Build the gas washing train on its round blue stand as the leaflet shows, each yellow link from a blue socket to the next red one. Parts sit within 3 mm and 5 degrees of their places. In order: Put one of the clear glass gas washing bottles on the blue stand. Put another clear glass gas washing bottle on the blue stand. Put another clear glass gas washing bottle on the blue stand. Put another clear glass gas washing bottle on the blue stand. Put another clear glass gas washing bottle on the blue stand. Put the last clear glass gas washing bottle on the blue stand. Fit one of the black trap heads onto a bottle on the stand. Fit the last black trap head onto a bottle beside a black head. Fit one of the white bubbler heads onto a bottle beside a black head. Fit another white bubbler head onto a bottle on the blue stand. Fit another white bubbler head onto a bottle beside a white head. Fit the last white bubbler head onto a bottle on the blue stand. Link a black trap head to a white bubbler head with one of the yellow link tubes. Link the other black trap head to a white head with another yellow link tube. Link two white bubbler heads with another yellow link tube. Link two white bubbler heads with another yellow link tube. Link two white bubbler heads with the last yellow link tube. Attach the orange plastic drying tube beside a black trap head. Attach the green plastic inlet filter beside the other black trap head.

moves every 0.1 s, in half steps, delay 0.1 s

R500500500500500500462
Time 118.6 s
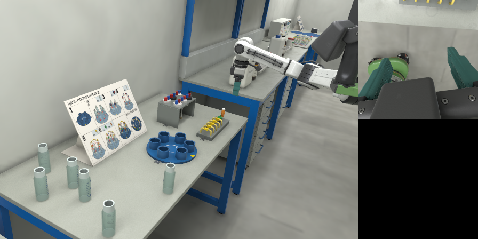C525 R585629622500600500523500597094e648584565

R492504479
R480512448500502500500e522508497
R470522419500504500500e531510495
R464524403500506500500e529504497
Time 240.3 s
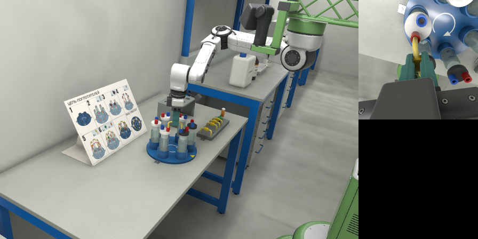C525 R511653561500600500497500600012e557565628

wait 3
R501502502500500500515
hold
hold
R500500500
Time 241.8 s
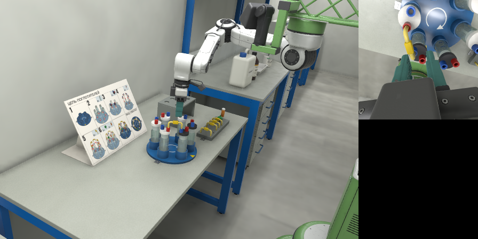C525 R515642567500600500501500600028e563556634

R569520591502520499500e582500567
R568530589502520499500e581504560
R564540587500520500500e582512555
R563550586500522500500e584522551
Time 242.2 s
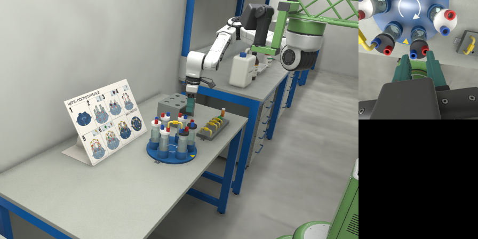C525 R526643583500600500513500599028e579555648

R560558582500522500500e580532541
R558564579500520500500e580534537
R555568574500520500500
R553572572500520500500
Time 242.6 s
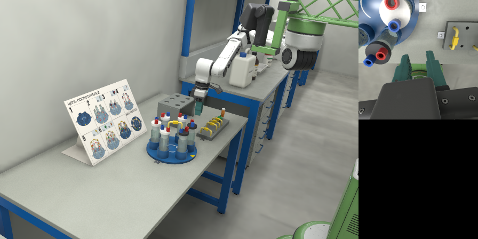C525 R539654601500600500528500596028e596561658

R552576571500520500500
R550576568500520500500
R540572553500516500500e549544507
R529562538502512499500e528536502
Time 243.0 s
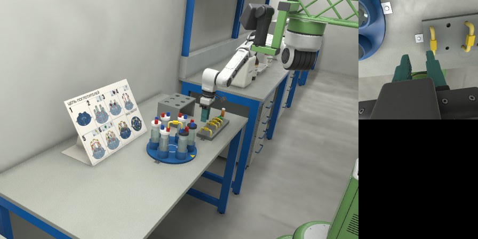C525 R551672618500600500543501590028e612571662

R515538521e512524499
R506514508e507512500
hold
hold
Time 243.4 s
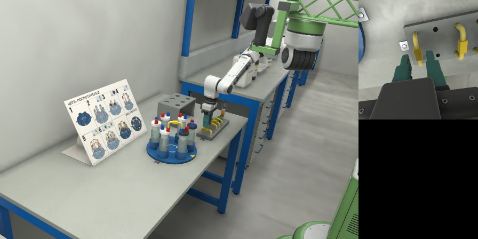C525 R555680623500600500548500588028e616576663

hold
R500522500500498500500
R500542500500496500480
R499542498e492526496
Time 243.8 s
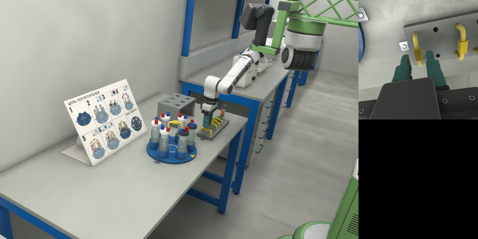C525 R555682623500600500548500588028e616578662

R499524498
R500510500
hold
hold
